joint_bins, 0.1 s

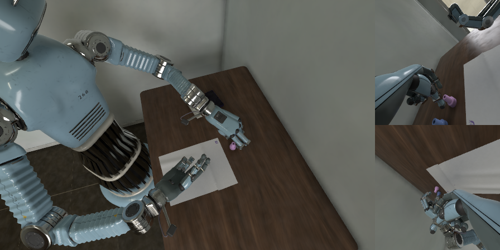R joints 37 34 -30 95 -74 44 -52, 555 68 928, 30 74 61, 2 63 -77, 37, tips 16 62 127, 26 115 127, 7 116 127, -9 63 71, -21 61 63. L joints 21 43 -14 112 18 -58 22, 599 246 813, 17 16 -97, -97 18 -13, 37, tips 16 -63 127, 25 -116 127, 6 -116 127, -9 -63 72, -21 -61 62. Torso joints 328. Camera 682 -129 1523, -34 42 -84, 86 51 -9

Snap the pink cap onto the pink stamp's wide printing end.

128 128 128 128 128 128 128 88 128 128 128 128 128 128 128 128 128 128 128 128 128 128 128 128 134 133 135 135 122 128 86 128 128 128 128 128 128 128 128 128 128 128 128 128 128 128 128
